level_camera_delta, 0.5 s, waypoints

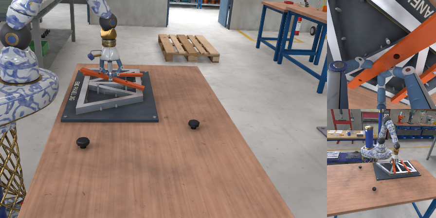R -205 523 1424, 3 100 0, -15 0 99, 18, tips 0 -29 133, -2 8 130, -13 7 129. Base. Camera 604, 2 42 91, 100 -6 0

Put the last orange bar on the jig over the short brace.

R498508495495484482485t500521485i484482476m518490484 B500500500
